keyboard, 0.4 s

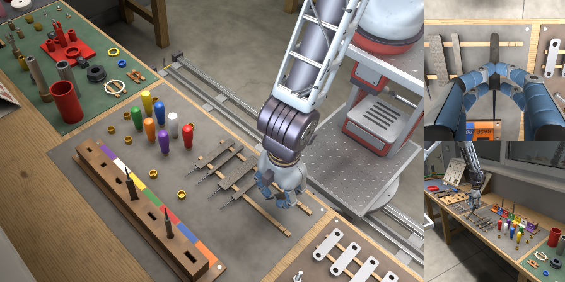R 149 698 421, 10 99 8, 70 -2 -71, 0, tips 18 -5 146, 18 8 146, -18 16 146, -18 -17 147. Camera 786, 0 78 63, 100 0 0

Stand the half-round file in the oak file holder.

> d27 r23 w29 k13 e1 j12
